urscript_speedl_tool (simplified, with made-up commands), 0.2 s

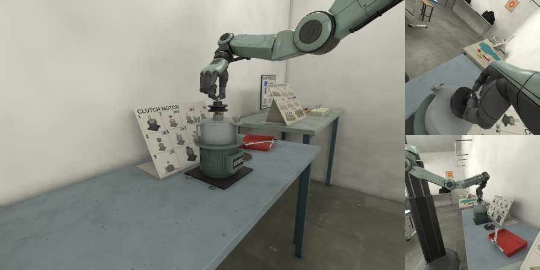R 49 49 714, -6 99 -9, -54 -10 -84, 11, tips 22 35 129, 23 78 130, 8 53 89, -13 49 80. Base. Camera 337, -1 24 97, 100 4 0

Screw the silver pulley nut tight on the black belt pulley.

speedl(in_tool([0.000, 0.000, 0.000, 0.00, 0.00, 0.00]), a=5)
rq_move(238)
set_thumb([0.000, 0.012, 0.000])
set_index([0.001, -0.017, 0.000])
set_middle([0.000, 0.000, 0.000])
set_ring([0.000, 0.000, 0.000])
set_base([0.000, 0.000, 0.00])
